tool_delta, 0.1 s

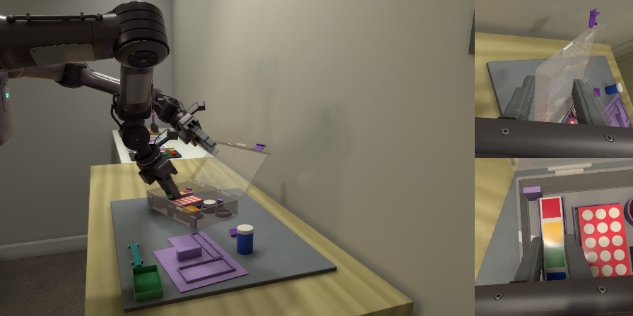R -176 334 1005, 38 86 34, 68 -1 -73, 25. L -73 227 1135, 72 48 -50, -12 -62 -77, 42. Base. Camera 375, 0 22 97, 100 -1 0

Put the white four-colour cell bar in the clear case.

R500501500500500500515 L500500500500500500499 B500500500
